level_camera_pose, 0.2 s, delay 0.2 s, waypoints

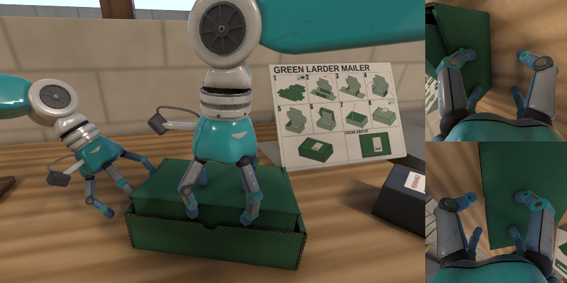R 14 201 241, -1 100 1, 81 0 59, 83, tips 0 -49 123, 49 0 123, 0 47 123, -49 0 123. L -164 273 335, 54 84 -8, -69 38 -62, 90, tips 0 52 123, 51 0 123, 0 -51 123, -52 0 123. Base. Head 7 25. Camera 1076, 0 42 91, 100 0 0
R503550310499600501581500559083t500500500i500500500m500500500r500500500 L459568334554584492431538438090t500500500i500500500m500500500r500500500 B500500500 E500500

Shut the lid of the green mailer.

R514551309499600501581500559084i499500500m500501501 L471568332554584493432538437090t500501500i502500500 E500501
